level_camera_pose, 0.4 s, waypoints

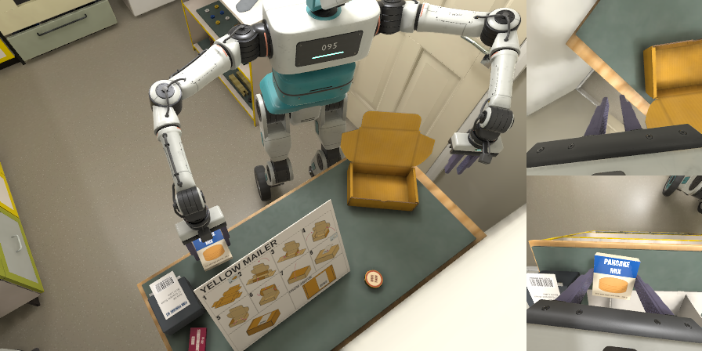R -187 1074 346, 7 99 -16, 90 0 44, 91. L 592 1038 593, 0 100 0, -99 0 10, 27. Base. Camera 1961, -2 87 49, 100 3 0
R453769336507599484590500544091 L648759398500600500401500510027 B500500500

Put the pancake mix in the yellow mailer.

R481759359510599487577501564088
